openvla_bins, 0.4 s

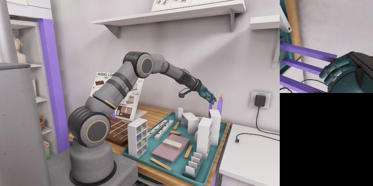R 377 44 878, 63 74 -23, 55 -22 80, 25, tips 12 20 104, 20 58 105, 5 58 106. Base. Camera 438, -2 -97 -26

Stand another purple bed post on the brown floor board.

128 129 128 128 128 128 79 128 128 128 128 128 128 128 128 128 128 128 128
